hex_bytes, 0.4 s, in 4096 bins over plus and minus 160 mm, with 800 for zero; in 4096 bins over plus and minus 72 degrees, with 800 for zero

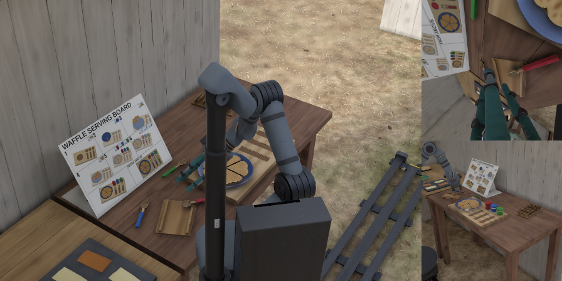R -90 1361 1540, -71 68 -19, 58 72 38, 48. Base. Camera 1468, 0 61 79, 100 0 0

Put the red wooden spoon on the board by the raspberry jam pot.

57FB0D6DC850893777A00800800800
